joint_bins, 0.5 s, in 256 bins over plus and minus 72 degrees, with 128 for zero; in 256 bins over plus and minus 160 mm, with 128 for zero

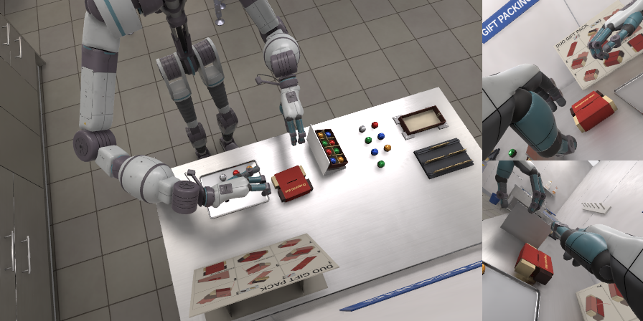R joints 41 36 -36 97 93 -51 -54, 676 -46 104, 22 46 -86, 21 84 50, 0, tips 83 117 98, 34 100 130, 7 105 138. L joints 3 25 -6 138 15 -63 13, 545 185 130, 45 -10 -89, -86 20 -46, 60, tips 21 -18 153, 30 -98 155, 6 -99 155. Torso joints 564. Camera 1008 -185 1218, -38 13 -91, 45 89 -6

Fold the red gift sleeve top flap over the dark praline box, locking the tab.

done
